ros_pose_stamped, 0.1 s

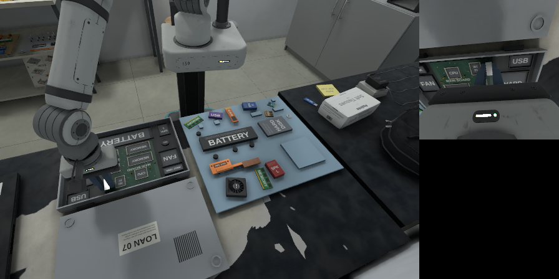R 634 -303 30, 0 0 -100, 19 -98 0, 13. Base. Camera 942 -92 536, -64 13 -76, 17 99 3
pose: {position: {x: 0.6339, y: -0.3030, z: 0.0300}, orientation: {x: 0.995, y: 0.095, z: 0.002, w: 0.000}}
gripper: {position: 0.0131}
base: {forward: 0.0000, left: 0.0000, turn_left: 0.000}

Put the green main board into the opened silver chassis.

pose: {position: {x: 0.6341, y: -0.3030, z: 0.0297}, orientation: {x: 0.995, y: 0.096, z: 0.002, w: 0.000}}
gripper: {position: 0.0281}
